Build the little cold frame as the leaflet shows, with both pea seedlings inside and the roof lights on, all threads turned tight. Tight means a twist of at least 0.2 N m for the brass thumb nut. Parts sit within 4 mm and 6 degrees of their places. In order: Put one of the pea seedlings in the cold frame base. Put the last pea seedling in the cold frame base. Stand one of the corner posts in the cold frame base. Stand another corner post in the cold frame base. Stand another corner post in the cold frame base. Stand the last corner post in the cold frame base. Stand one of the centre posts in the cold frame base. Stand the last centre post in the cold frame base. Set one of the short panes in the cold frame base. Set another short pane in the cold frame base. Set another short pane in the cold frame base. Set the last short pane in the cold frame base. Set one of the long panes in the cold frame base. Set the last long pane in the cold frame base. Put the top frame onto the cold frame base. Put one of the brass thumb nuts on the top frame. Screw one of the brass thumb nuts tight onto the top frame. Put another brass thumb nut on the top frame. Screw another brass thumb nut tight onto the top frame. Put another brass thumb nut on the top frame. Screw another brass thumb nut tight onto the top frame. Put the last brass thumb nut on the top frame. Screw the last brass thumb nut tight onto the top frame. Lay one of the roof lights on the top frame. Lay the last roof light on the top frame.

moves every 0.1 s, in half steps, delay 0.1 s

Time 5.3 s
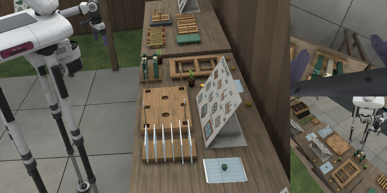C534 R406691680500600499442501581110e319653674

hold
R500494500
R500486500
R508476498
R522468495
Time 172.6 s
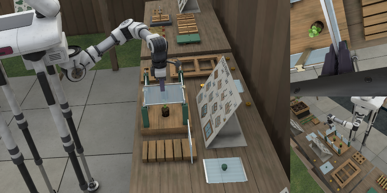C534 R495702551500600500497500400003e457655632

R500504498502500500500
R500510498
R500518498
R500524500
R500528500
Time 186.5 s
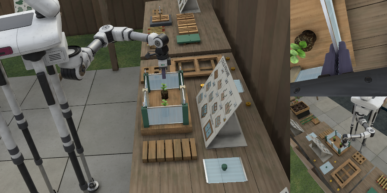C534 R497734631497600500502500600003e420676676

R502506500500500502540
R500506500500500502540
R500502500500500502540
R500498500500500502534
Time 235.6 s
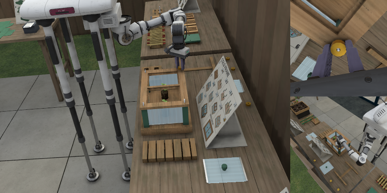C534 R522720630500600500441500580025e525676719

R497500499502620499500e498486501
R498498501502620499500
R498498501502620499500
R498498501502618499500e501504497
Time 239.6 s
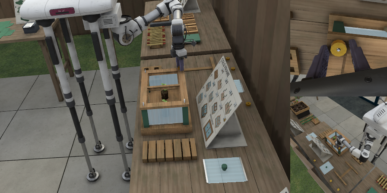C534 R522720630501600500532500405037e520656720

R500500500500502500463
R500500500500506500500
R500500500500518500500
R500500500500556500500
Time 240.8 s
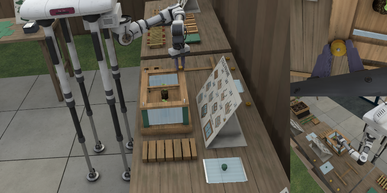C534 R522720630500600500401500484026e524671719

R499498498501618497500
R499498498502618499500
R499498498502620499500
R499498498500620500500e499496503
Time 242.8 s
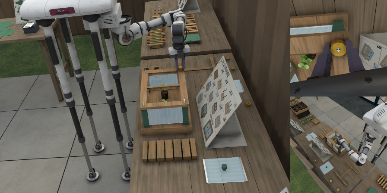C534 R522721629500600499597500522026e525676719

R499498503500402500500
R499498503500382500500
R500500500499378503500
R500502500499380503500
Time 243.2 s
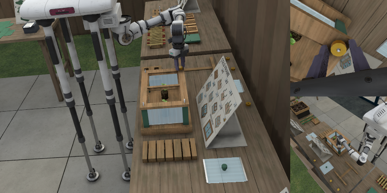C534 R522720630500600500547500588037e524670719

R500500500498380501500
R500500500498380501500
R500500500498382501500
R500500500498382501500
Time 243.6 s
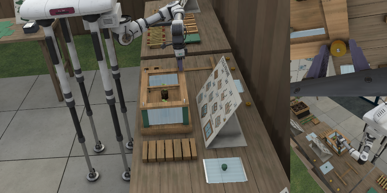C534 R522720630501600500473500596037e522663720

R498500501499380503500
R500500500499380503500
R500500500498380501500e496486500
R500500500498380501500e497494499
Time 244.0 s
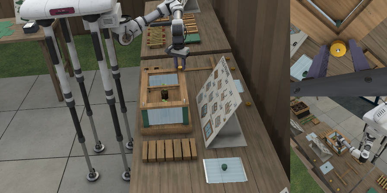C534 R522720630500600500408500540037e521657720

R500500500498380501500e496492502
R500500500498380501500e500502500
R500500500498380501500e498496501
R500500500498382501500e502506499
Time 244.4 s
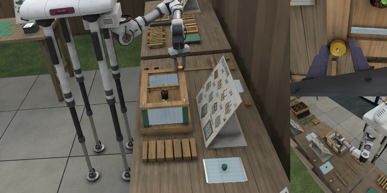C534 R522720630500600500411500454037e520657720

R500498500500382500500e500500500
R500500500500380500500e499496498
R500500500498380501500e500500500
R500500500498380501500e498496501
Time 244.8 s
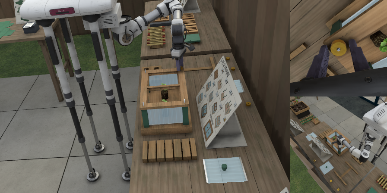C534 R522720630500600500479500402037e520657720

R500500500498388501500e503508501
R500500500500430500500
R500500500500474500500
hold
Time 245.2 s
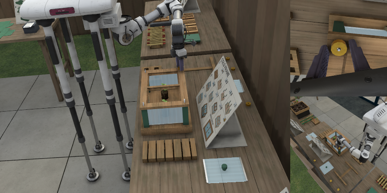C534 R522720630501600500532500405037e520657720

hold
R500500500500506500463
R500500500500520500500e504514500
R500500500500556500500
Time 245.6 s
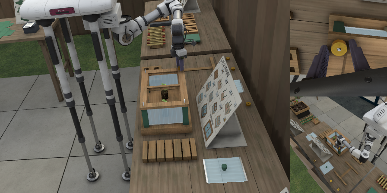C534 R522720630500600500521500402033e521658720

R500500500502594499500
R500500500502614499500
R500500500502616499500
R500500500502616499500
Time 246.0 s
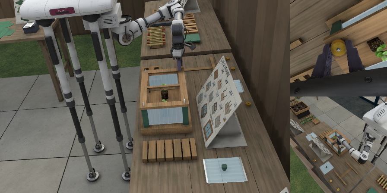C534 R522720630500600500443500418025e523665720

R500500500502618499500e510536497
R500500500502618499500
R500500500502616499500
R500498500501616497500
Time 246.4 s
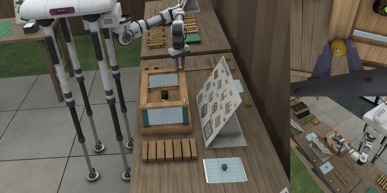C534 R522720630500600500402500479025e525672719

R500498500501618497500
R499498498501618497500
R499498498502618499500e501500497
R499498498502618499500e499494503
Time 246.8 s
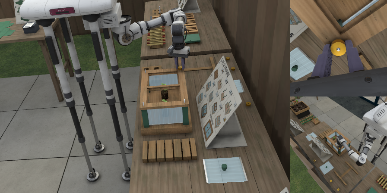C534 R522720630500600500421500561025e525675719

R499498498502618499500
R497498499502618499500
R498498501502612499500e497486504
R500500500500572500500
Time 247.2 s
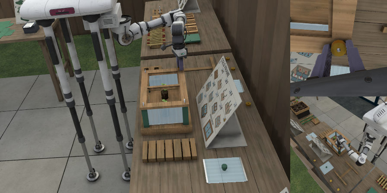C534 R522720630500600500493500600026e525675718

hold
hold
R500500500500502500500
hold
R500500500500510500500
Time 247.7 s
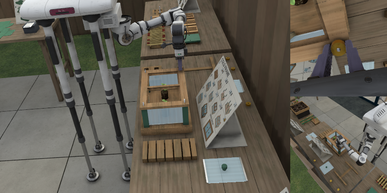C534 R522720630500600500504500600025e525674719

R500500500500548500500
R500500500499582498500
R500500500499564498500
R500500500502526499500
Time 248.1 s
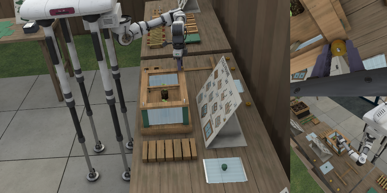C534 R522720630500600499540500592027e525676719

hold
hold
R500500500500500500520
hold
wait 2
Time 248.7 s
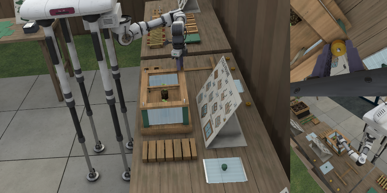C534 R522720630500600500544500590026e525676718

hold
hold
hold
hold
R500490500
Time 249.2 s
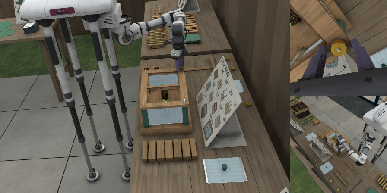C534 R522720630500600500544500590046e525676718

R501480502e496478502
R505464506500498500500e488448512
R513452514499496498500e483442520
R529460532498490496500e479466535
